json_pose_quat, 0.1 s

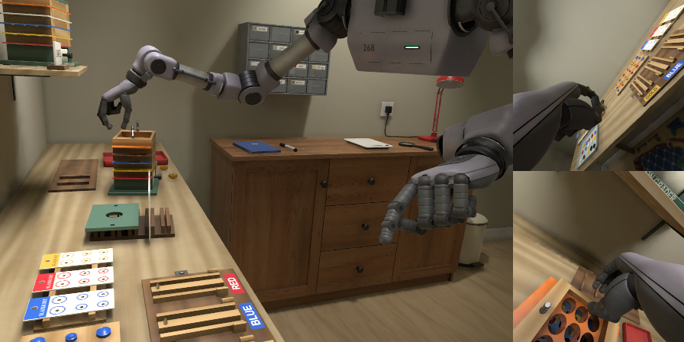R 551 -600 196, -1 0 -100, 91 -40 -1, 24, tips 15 27 125, 22 66 125, 5 67 125, -11 40 66, -27 38 60. L 472 388 185, 43 30 -85, -90 25 -36, 0, tips 32 -78 94, 26 -110 121, 5 -40 64, -11 -38 59, -27 -36 54. Base. Camera 926 629 396, -58 -78 -26, -81 58 5
{"right": {"position": [0.551, -0.600, 0.196], "rotation": [0.003, -0.838, -0.546, 0.003], "gripper": 0.024, "thumb": [0.015, 0.027, 0.125], "index": [0.022, 0.066, 0.125], "middle": [0.005, 0.067, 0.125], "ring": [-0.011, 0.040, 0.066], "little": [-0.027, 0.038, 0.060]}, "left": {"position": [0.472, 0.388, 0.185], "rotation": [0.269, -0.610, 0.745, -0.021], "gripper": 0.000, "thumb": [0.032, -0.078, 0.094], "index": [0.026, -0.110, 0.121], "middle": [0.005, -0.040, 0.064], "ring": [-0.011, -0.038, 0.059], "little": [-0.027, -0.036, 0.054]}, "base": [0.000, 0.000, 0.000]}

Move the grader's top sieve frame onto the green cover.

{"right": {"position": [0.549, -0.600, 0.183], "rotation": [0.001, -0.839, -0.544, 0.002], "thumb": [0.015, 0.027, 0.124], "index": [0.022, 0.067, 0.125], "little": [-0.027, 0.038, 0.059]}, "left": {"index": [0.027, -0.110, 0.121], "middle": [0.005, -0.040, 0.065]}}
